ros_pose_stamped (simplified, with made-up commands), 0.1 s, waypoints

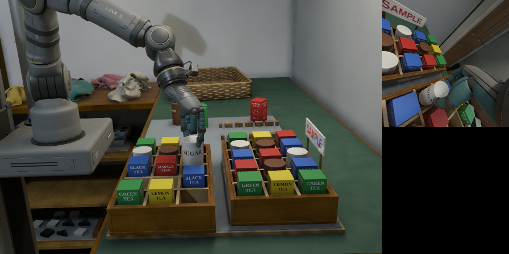R 452 -278 140, -1 0 -100, 50 -87 0, 24, tips 13 14 104, 13 65 105, 5 37 55. Base. Camera 476 -1046 415, -3 95 -31, 100 2 -4
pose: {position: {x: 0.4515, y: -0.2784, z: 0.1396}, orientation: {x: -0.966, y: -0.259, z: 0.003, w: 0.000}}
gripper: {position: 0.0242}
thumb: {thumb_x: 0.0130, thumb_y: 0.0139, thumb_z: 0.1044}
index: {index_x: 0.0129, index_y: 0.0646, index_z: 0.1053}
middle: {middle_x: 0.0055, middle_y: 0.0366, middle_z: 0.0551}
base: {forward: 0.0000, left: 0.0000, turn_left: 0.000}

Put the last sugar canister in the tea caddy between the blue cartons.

pose: {position: {x: 0.4533, y: -0.2786, z: 0.1047}, orientation: {x: -0.965, y: -0.262, z: 0.003, w: -0.001}}
gripper: {position: 0.0102}
thumb: {thumb_x: 0.0129, thumb_y: 0.0210, thumb_z: 0.1036}
index: {index_x: 0.0135, index_y: 0.0574, index_z: 0.1045}
middle: {middle_x: 0.0055, middle_y: 0.0366, middle_z: 0.0558}
base: {forward: 0.0000, left: 0.0001, turn_left: 0.000}
